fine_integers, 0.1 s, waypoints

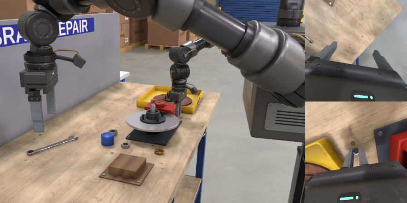R 398 -487 19, 0 0 -100, 22 98 0, 16. L 620 312 271, 0 0 -100, -27 96 0, 110. Base. Camera 234 946 544, 19 -93 -31, -98 -21 3
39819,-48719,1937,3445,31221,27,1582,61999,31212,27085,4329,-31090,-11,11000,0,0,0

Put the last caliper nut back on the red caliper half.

40020,-46950,8318,1513,31422,-10,20,61981,31262,27086,4327,-31107,72,11000,24,1,-4
